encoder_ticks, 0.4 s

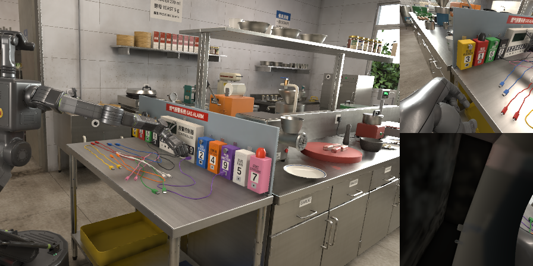R joints 58 73 -67 56 33 -76 127, 385 -810 38, 20 -38 -90, -57 -80 21, 0, tips 15 35 106, 19 56 108, 7 45 63, -11 43 55, -23 42 51. L joints 65 8 -31 57 79 -83 -3, 572 -15 136, -47 -47 -74, -71 70 0, 13, tips 15 -27 124, 15 -66 125, 6 -44 74, -10 -41 66, -21 -39 59. Torso joints 251. Base. Camera -1090 -1432 526, 92 34 -21, 36 -93 6
2707,2880,1289,2679,2425,1183,3489,0,15,35,106,19,56,108,7,45,63,-11,43,55,-23,42,51,2791,2134,1699,2693,2949,1106,2017,13,15,-27,124,15,-66,125,6,-44,74,-10,-41,66,-21,-39,59,251,0,0,2048

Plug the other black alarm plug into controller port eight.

2695,2895,1293,2690,2436,1224,3463,0,21,59,89,24,34,90,7,45,63,-10,44,56,-22,41,51,2793,2132,1699,2690,2948,1106,2016,13,15,-27,124,15,-67,125,6,-43,74,-10,-41,66,-21,-39,60,251,0,0,2048
